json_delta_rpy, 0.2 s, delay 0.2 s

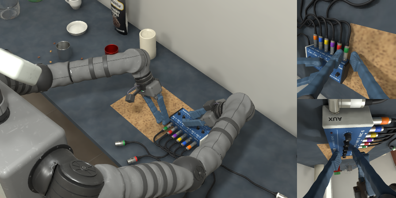R 655 -90 822, -7 73 -68, -99 -11 -1, 28. L 598 -9 806, 2 -47 -88, 8 88 -47, 18. Camera -290 -798 2142, 50 48 -72, 68 -74 -2

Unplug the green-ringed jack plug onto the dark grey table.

{"right": {"position": {"x": -0.9, "y": 0.4, "z": -4.0}}, "left": {"position": {"x": -0.4, "y": -2.2, "z": -3.9}}}
